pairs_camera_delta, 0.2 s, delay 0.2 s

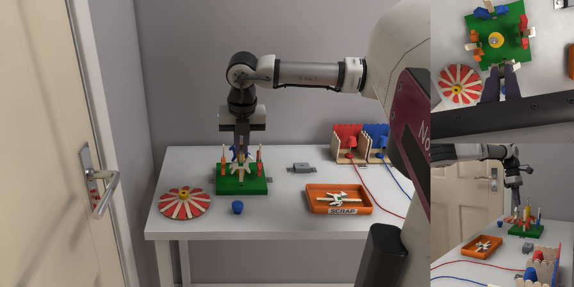R 67 12 909, 3 77 64, 100 -2 -3, 9. Camera 1383, -2 -88 -48

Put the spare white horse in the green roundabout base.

position x=+0 y=+5 z=+3 rotation rx=+0.1 ry=-0.2 rz=+0.2 grip=-2
